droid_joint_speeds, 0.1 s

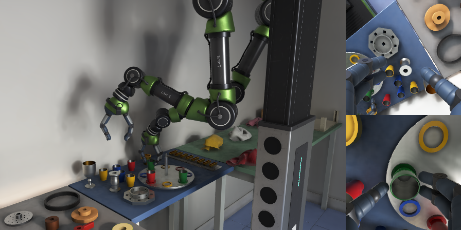R joints -38 17 57 -20 -39 -148, 510 89 859, -2 -1 -100, -95 -31 2, 42, tips 0 -30 146, 12 30 147, -12 29 147. L joints 25 -13 128 -16 -78 -156, 382 393 1075, 0 0 -100, 64 77 0, 49, tips 0 34 145, 12 -32 147, -12 -32 147. Torso joints 819. Base. Camera -530 1118 1410, 64 -74 -21, -75 -66 1

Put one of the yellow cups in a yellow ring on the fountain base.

[0.00, 0.00, 0.00, 0.00, 0.00, 0.00, 0.63, 0.000, 0.000, 0.000, 0.000, 0.000, 0.000, 0.000, 0.000, 0.000, 0.00, 0.00, 0.00, 0.00, 0.00, 0.00, 0.61, 0.000, 0.000, 0.000, 0.000, 0.000, 0.000, 0.000, 0.000, 0.000, 0.000, 0.000, 0.000, 0.00]
